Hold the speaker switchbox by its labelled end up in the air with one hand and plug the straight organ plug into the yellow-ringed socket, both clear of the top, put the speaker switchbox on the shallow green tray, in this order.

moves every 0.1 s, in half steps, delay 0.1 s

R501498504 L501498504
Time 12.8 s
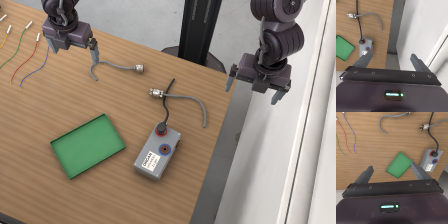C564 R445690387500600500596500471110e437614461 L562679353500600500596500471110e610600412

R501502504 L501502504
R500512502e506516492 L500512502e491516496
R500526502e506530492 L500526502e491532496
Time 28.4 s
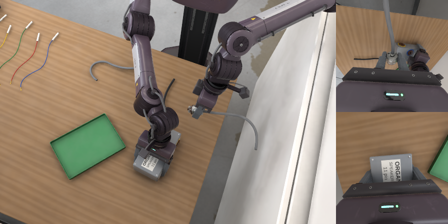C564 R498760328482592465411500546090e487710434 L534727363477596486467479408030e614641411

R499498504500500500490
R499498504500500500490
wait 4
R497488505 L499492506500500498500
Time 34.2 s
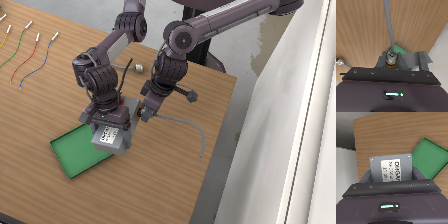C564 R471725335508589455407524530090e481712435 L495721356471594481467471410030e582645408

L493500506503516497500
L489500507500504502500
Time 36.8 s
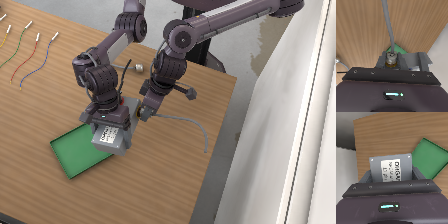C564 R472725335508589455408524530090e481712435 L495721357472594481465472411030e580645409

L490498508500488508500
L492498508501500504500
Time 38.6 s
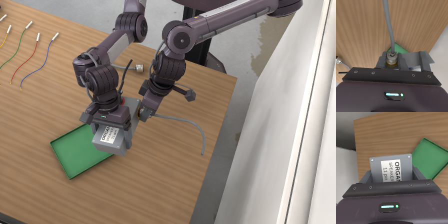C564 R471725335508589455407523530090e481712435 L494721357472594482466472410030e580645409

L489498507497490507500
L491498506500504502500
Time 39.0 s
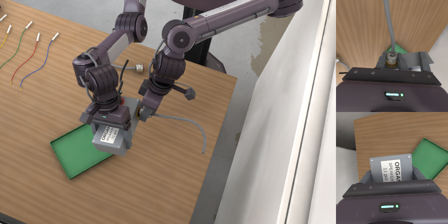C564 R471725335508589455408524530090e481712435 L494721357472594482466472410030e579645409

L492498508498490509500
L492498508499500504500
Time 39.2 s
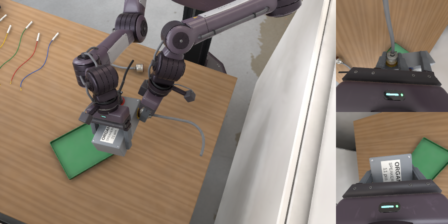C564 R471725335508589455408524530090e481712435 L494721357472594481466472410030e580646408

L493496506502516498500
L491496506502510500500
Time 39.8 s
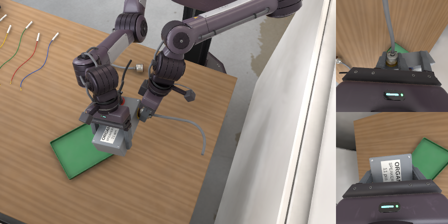C564 R472725335508589455408524531090e482712435 L494721357472594482464472411030e581645408

L518492496502508498500
L512494497500506498500
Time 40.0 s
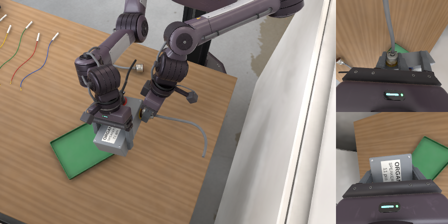C564 R473724335507589455409525534090e482712435 L496721356472595484461473412030e581645408

hold
L507494503
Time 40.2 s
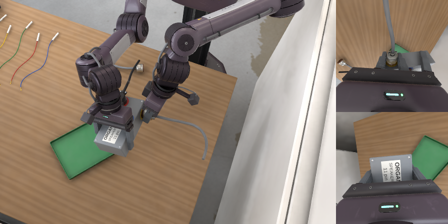C564 R473724335507589455409525534090e482712435 L496721356472595484460474412030e581645408

hold
L507496503500500500540
L505496503
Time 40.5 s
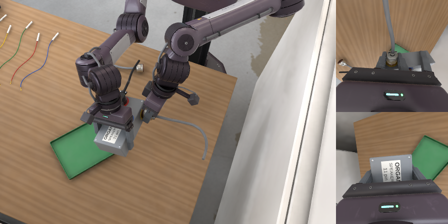C564 R473724335507589455409525534090e482712435 L496720356472595484459474413030e581645408

L503496503
L501496504500498500500
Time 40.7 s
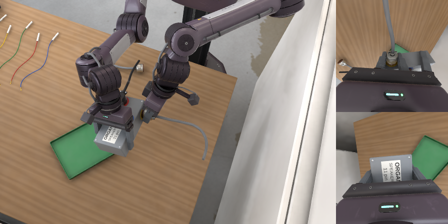C564 R473725335507589455409524533090e482712435 L496720356472595484460474412044e581645408

L499494506
L502484510498498502500
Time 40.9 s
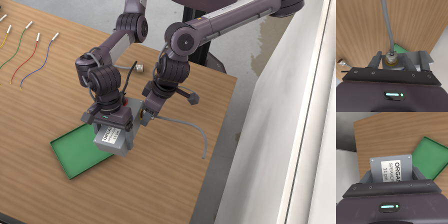C564 R473725335507589454409524533090e482712435 L496720356472595484460474412070e581645408

L508468510
L517448513
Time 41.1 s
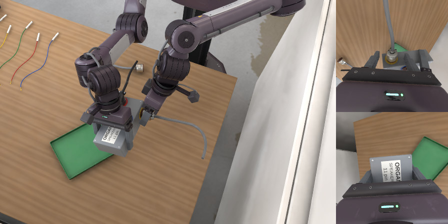C564 R473725335507589454409524533090e481712435 L497717357471594483461473412070e583643409

L522434516
R499494506 L522432516e507468521
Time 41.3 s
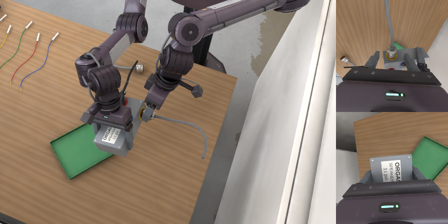C564 R473725335507589454409524533090e482712435 L499710358471594483461473412070e585640411

R493496506502504500500 L520438514
R477496505504510501500 L515454511
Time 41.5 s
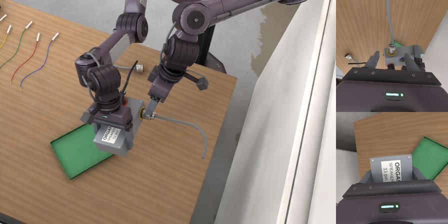C564 R472725335507589454409524534090e481712435 L501703359471594483461472412070e586636413

R462498506509516504500 L510472508
R446500508510522506500 L505486503
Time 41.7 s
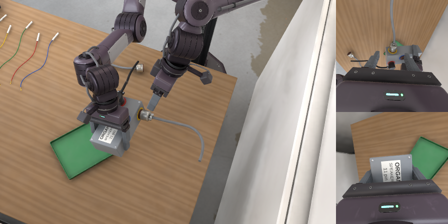C564 R468725335502590456411522540090e479711435 L502700360471594483461473412070e587635414

R433502511510528508500
R425500513512532508500 L501500504
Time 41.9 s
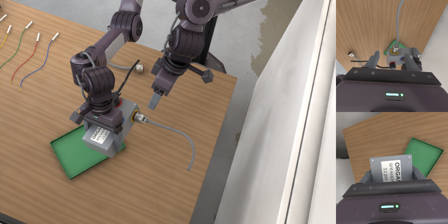C564 R460726336495591460415517550090e475710435 L502699360471594484461473412070e587635414

R423500515512532510500
R426500517512532510500
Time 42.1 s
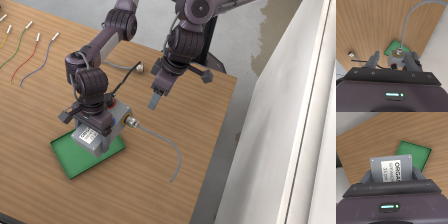C564 R451727337487593465421512561090e470708436 L502699360471594483461473412070e587635414

R428500516512532510500
R436498514510528508500
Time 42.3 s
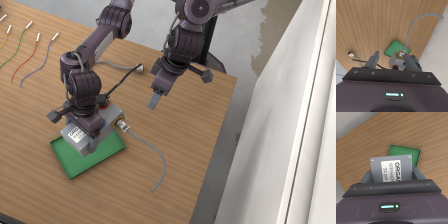C564 R443727339479593471429506570090e466705436 L502699360471594483461473412070e587635414

R448498514508524506500
R466498512505518503500
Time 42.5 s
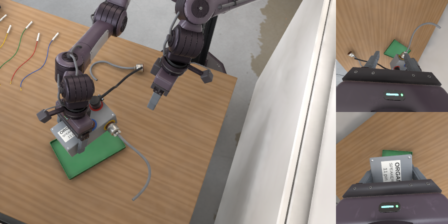C564 R436728340474593476436502577090e464702436 L502699360471594483461473412070e587635414

R480496511504510501500
R494494508
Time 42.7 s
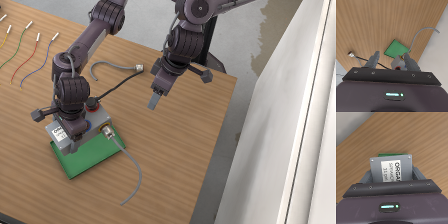C564 R433728340472593478440500580090e463700436 L502699360471594484461473412070e587635414

R501494506502500500500
hold
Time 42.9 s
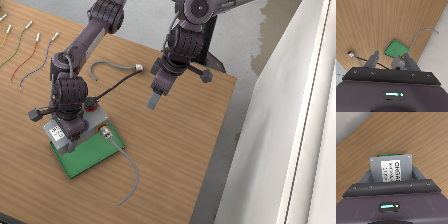C564 R433728340471593479440499580090e462700436 L502699360471594484461473412070e587635414

R506494507500500498500
hold
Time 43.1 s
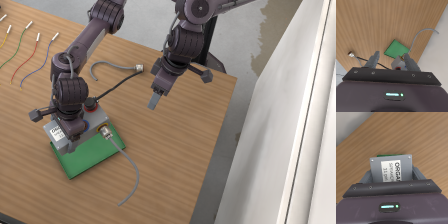C564 R433728340471593479440500580090e462700436 L502699360471594484461473412070e587635414

hold
hold
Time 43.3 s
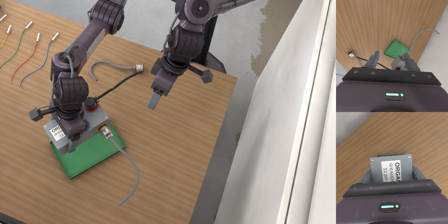C564 R433728340471593478440500580090e462701436 L502699360471594484461473412070e587635414

hold
R507494505
R509494504
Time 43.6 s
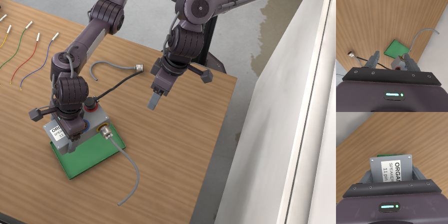C564 R433728340471593478440500580090e463701436 L502699360471594484461473412070e587635414

hold
hold
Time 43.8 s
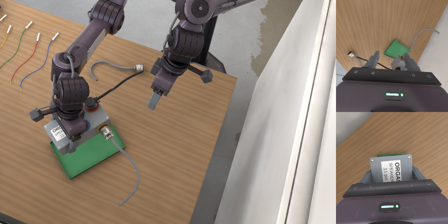C564 R434728340471593478440500580090e463701436 L502699360471594484461473412070e587635414

hold
R504508507
R504526507
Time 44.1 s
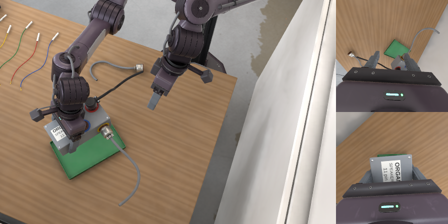C564 R434728340471593478440500580090e463701436 L502699360471594484461473412070e587635414

R503550505502500498500
R503564503e500526508
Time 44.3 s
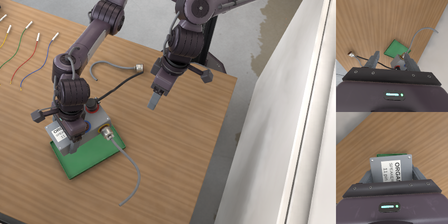C564 R434733340471593479440500580090e462703437 L502699360471594483461473412070e587635414

R503574505e498528511
R503572505e498518509
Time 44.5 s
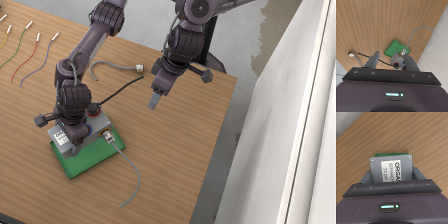C564 R434741340472594479440500580090e462708438 L502699360471594484461473412070e587635414

R503564505502500498500e497506505
R503552505e500504502 L503498503
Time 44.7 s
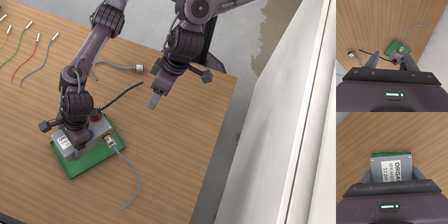C564 R434750340471593479440500580090e462710440 L502699360471594483461473412070e587635414

R505538505
R505526505
